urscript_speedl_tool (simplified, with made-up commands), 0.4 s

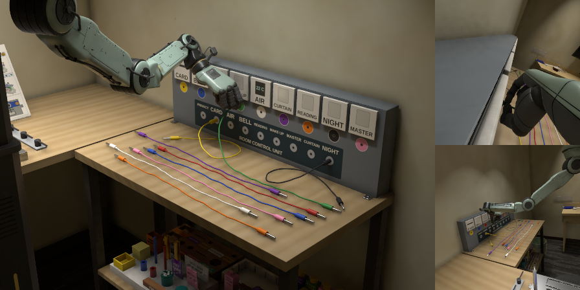R 46 677 1875, 29 96 6, 61 -14 -78, 0, tips 23 44 128, 27 64 130, 9 53 80, -13 50 71. Camera 1620, 0 39 92, 100 0 0

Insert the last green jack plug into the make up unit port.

speedl(in_tool([-0.065, 0.067, -0.061, 0.06, -0.06, -0.19]), a=5)
rq_move(228)
set_thumb([0.001, -0.023, 0.006])
set_index([-0.003, 0.026, 0.004])
set_middle([-0.002, -0.001, 0.010])
set_ring([0.000, -0.003, 0.012])
